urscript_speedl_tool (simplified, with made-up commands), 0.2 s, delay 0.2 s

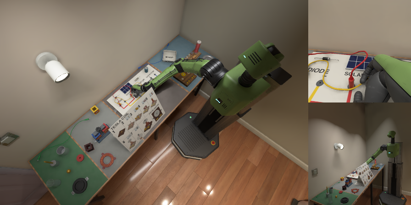R -172 1216 662, -40 87 -30, -61 -1 79, 11, tips 17 28 107, 18 64 107, 6 44 75, -10 40 66. Base. Camera 1238, 1 90 44, 100 -1 0

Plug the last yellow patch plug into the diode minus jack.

speedl(in_tool([-0.007, 0.001, 0.011, -0.08, -0.10, 0.17]), a=5)
rq_move(231)
set_thumb([0.000, 0.000, 0.000])
set_index([0.002, -0.015, -0.002])
set_middle([0.000, 0.000, 0.000])
set_ring([0.000, 0.000, 0.000])
set_base([0.000, 0.000, 0.00])
